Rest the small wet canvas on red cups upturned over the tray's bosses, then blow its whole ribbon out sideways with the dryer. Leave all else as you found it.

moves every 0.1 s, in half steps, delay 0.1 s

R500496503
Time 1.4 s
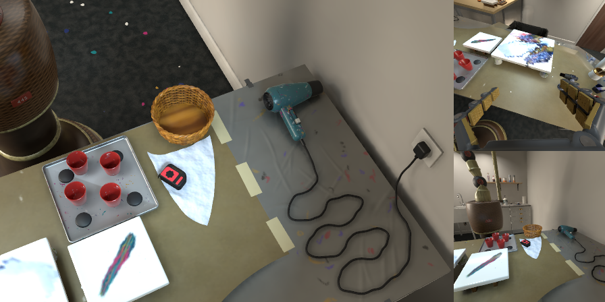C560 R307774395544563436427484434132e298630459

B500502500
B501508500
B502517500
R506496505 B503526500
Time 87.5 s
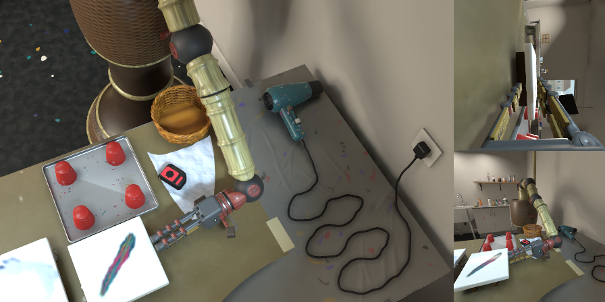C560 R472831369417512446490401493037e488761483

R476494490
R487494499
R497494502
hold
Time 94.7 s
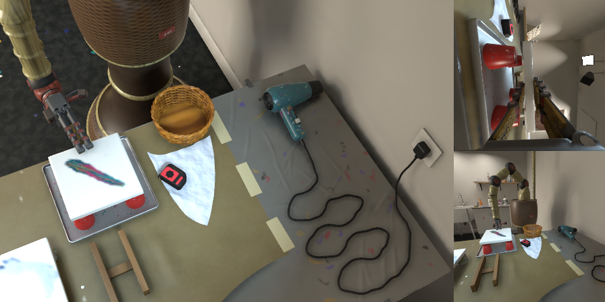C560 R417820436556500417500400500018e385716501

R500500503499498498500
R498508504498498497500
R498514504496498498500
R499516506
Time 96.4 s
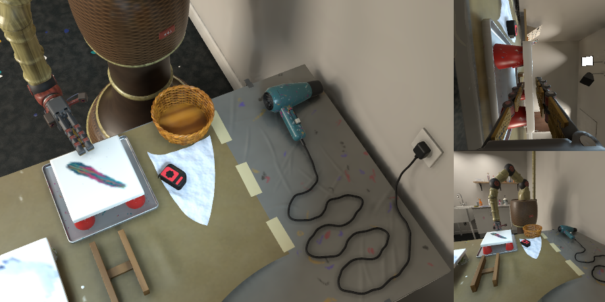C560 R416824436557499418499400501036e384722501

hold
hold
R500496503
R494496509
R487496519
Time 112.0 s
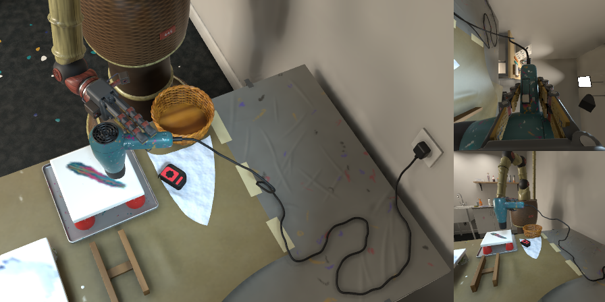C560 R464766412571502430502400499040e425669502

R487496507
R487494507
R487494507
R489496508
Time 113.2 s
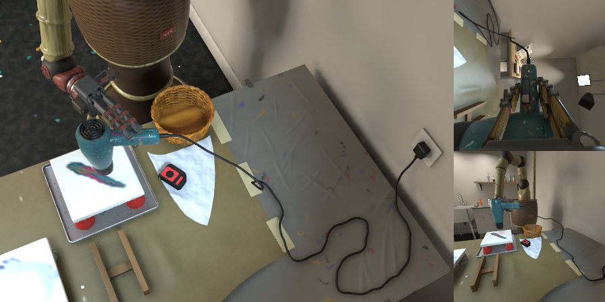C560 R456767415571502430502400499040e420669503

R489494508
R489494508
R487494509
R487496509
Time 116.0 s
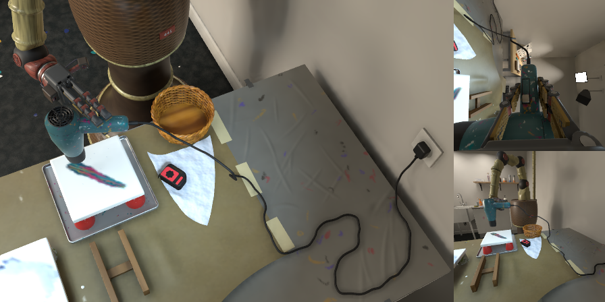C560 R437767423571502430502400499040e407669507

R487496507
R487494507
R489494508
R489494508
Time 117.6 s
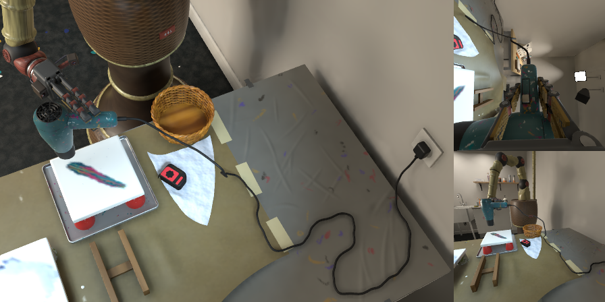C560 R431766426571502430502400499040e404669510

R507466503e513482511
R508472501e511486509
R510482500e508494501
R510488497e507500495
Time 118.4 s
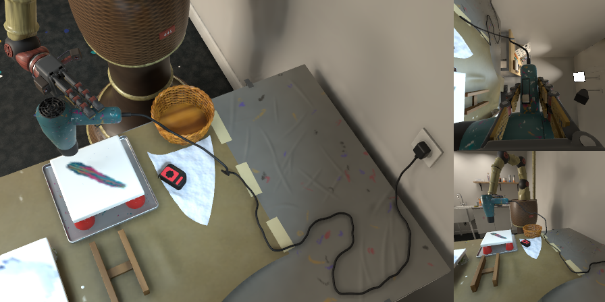C560 R434760424571502430502400499040e408664512

R512494499e507502495
R513494501e507502495
R513494498e507500495
R513494498e508502494
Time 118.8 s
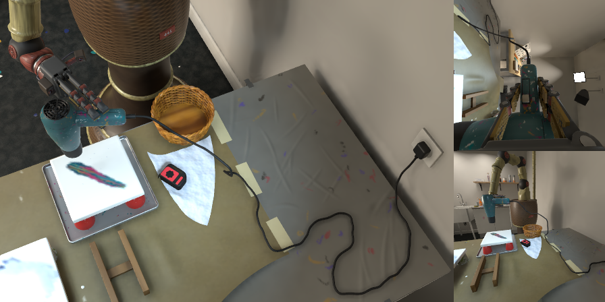C560 R437760423571502430502400499040e410664511

R513496498e505504494
R512494499e507502495
R512494499
R512494499
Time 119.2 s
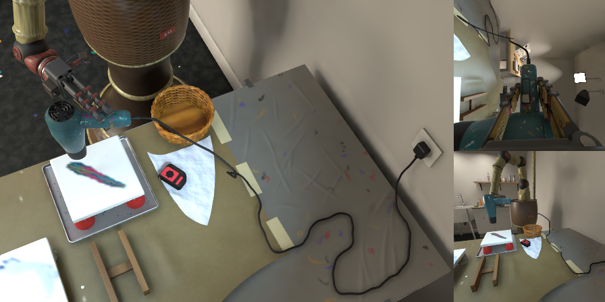C560 R440760422571502430502400499040e411664511

R512496499
R513496498
R513494498
R512494499
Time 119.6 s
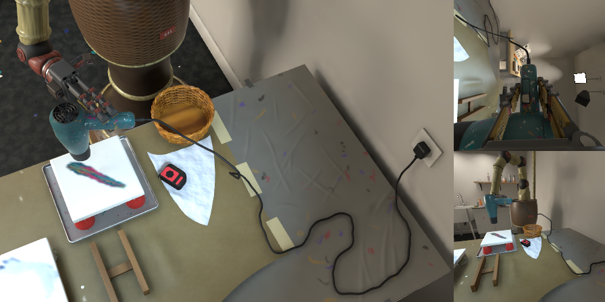C560 R443760421571502430502400499040e413664510

R512494499
R512494499
R512494496
R512496496
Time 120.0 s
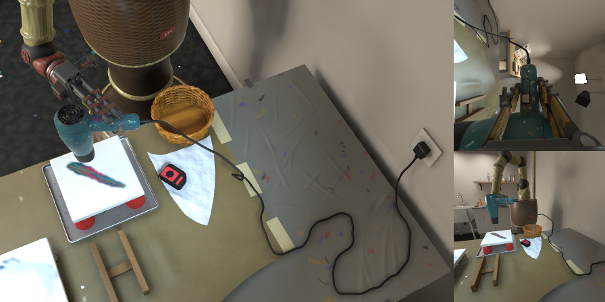C560 R445760420571502430502400499040e414664509

R513496498
R512494499
R512494499
R512494499
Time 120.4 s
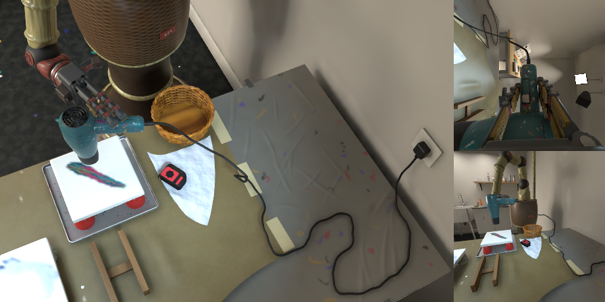C560 R448760419571502430502400499040e416664509

R512494496
R512494496
R513494498
R512494499
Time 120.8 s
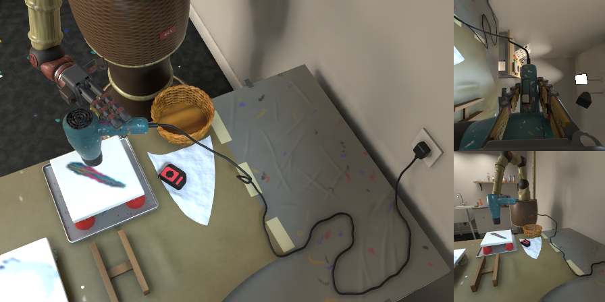C560 R451760417571502430502400499040e418664508

R512494499
R512496499
R513496498
R512494496
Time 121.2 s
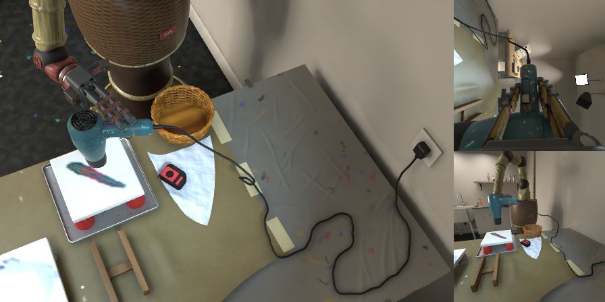C560 R453760416571502430502400499040e419664507

R510494497
R512494499
R512496499
R513496498
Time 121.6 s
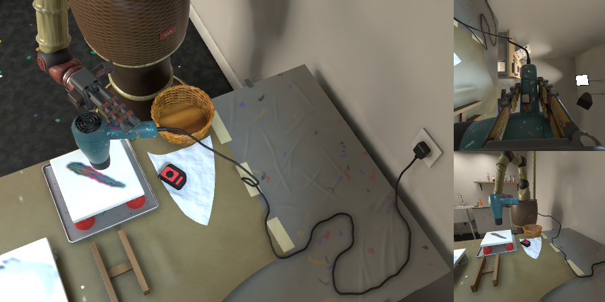C560 R456760415571502430502400499040e421664506

R514494500
R512494499
R512494499
R512494499
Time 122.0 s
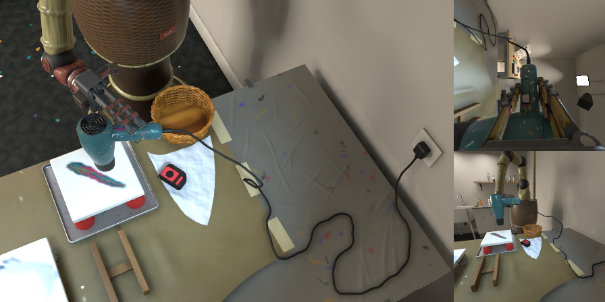C560 R459760414571502430502400499040e422664506

R513494501
R513496501
R513496498
R513494498
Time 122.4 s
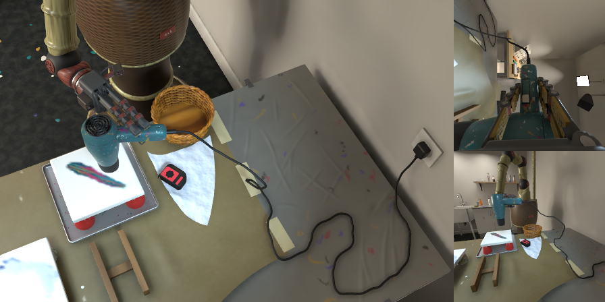C560 R461760413571502430502400499040e424664505

R512494499
R512494499
R510494500
R507496500
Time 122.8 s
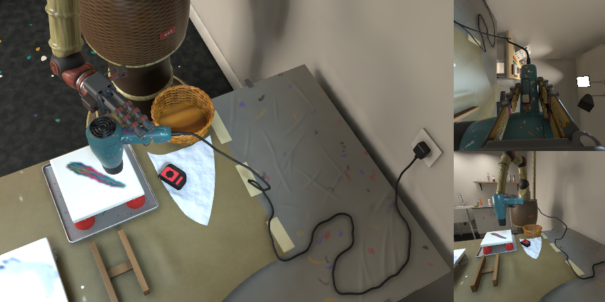C560 R464760412571502430502400499040e426664505

R504496502
hold
hold
hold
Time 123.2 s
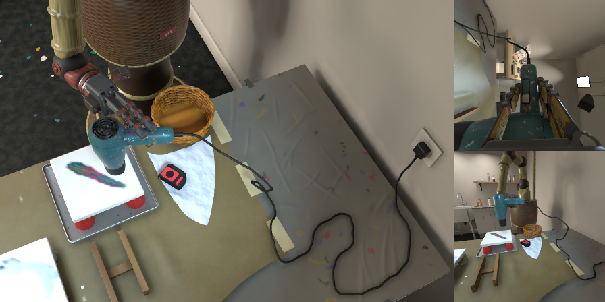C560 R465760412571502430502400499040e426664504

hold
hold
hold
R500490503
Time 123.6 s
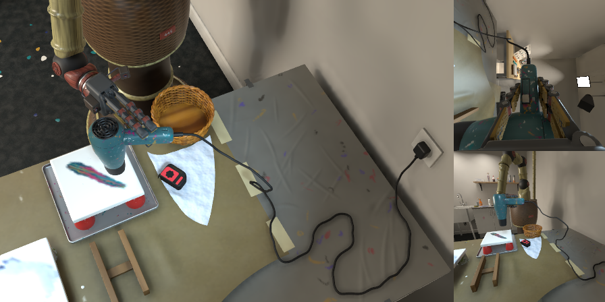C560 R465760412571502430502400499040e426664504

R498484504
R496482505
R492482506
R489486505
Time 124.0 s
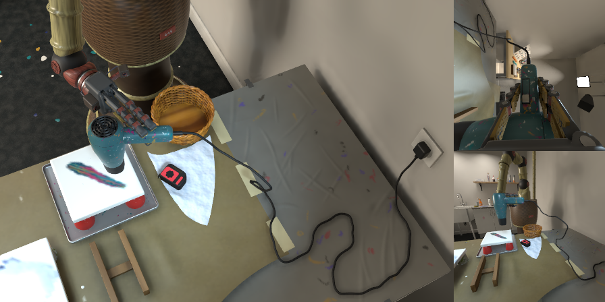C560 R465759412571502430502400499040e426663505

R487490507
R487494507
R489496508
R489496508
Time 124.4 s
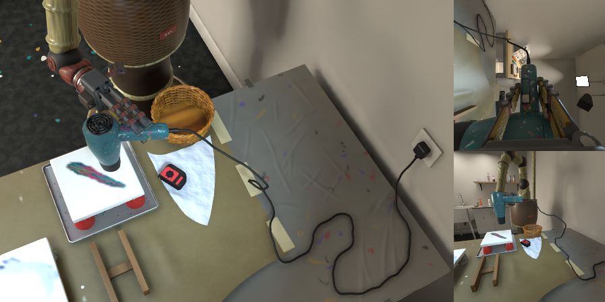C560 R462757413571502430502400499040e425662506

R487494509
R486494508
R487494507
R489496508
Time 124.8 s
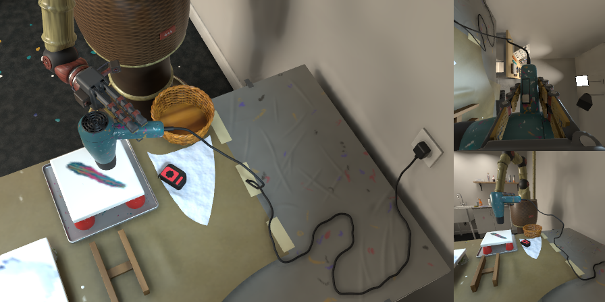C560 R459757414571502430502400499040e423662507

R489496508
R486494508
R486494508
R489494508
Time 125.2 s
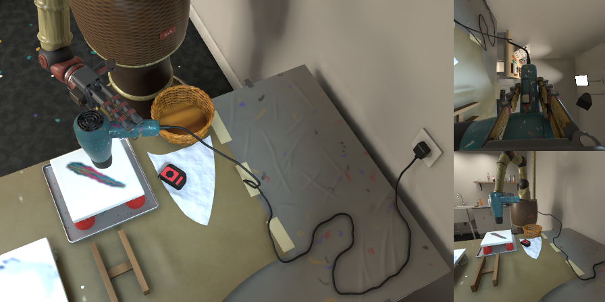C560 R457757415571502430502400499040e421662507

R489494508
R489494508
R487494509
R487496509
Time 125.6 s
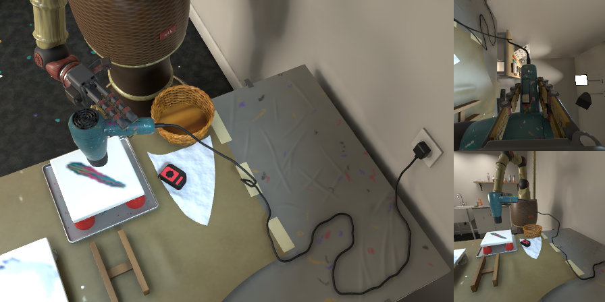C560 R454757416571502430502400499040e420661508

R489496508
R489496508
R489494508
R487494509
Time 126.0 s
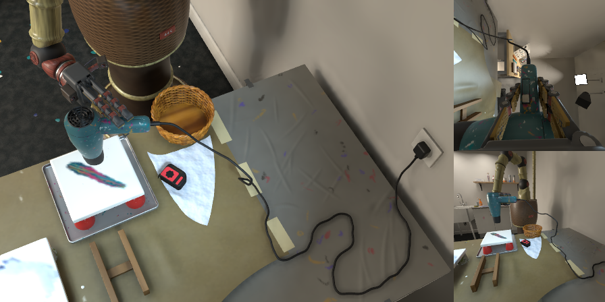C560 R451757417571502430502400499040e418661508

R487494509
R489494508
R489494508
R489494508
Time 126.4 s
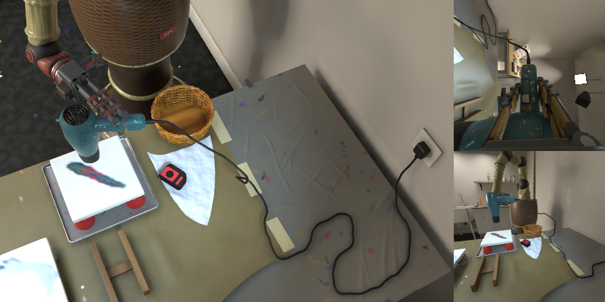C560 R449757419571502430502400499040e417661509

R487494509
R487494509
R489496508
R489496508
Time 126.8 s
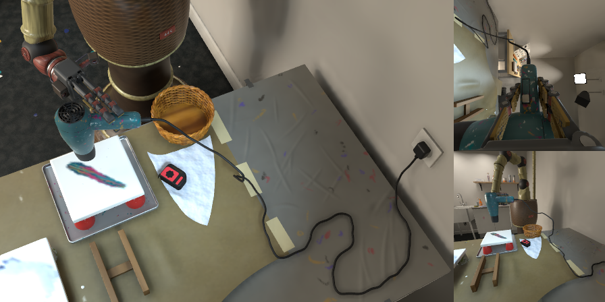C560 R446757420571502430502400499040e415661510

R486494508
R486494508
R489494508
R489496508
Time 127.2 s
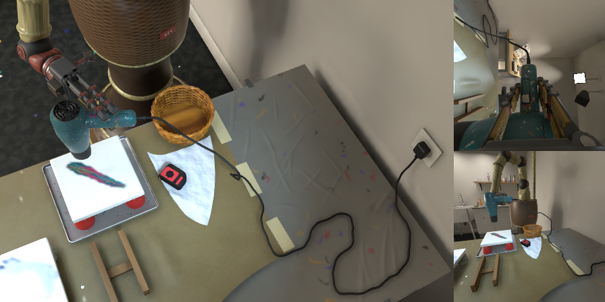C560 R443757421571502430502400499040e413661510

R489496508
R487494509
R486494508
R487494507
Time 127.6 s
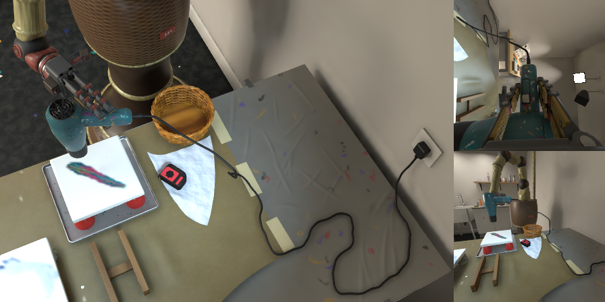C560 R440757422571502430502400499040e412661511

R489494508
R489494508
R487494509
R487496509
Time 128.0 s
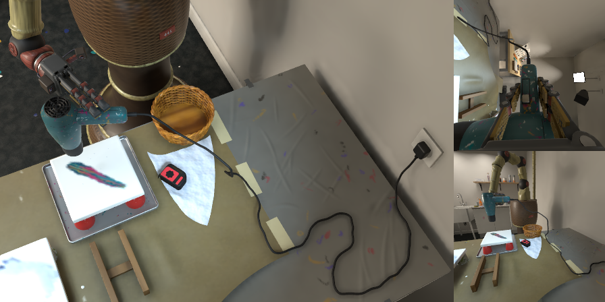C560 R438757423571502430502400499040e410661512

R489496508
R487494507
R487494507
R489496508
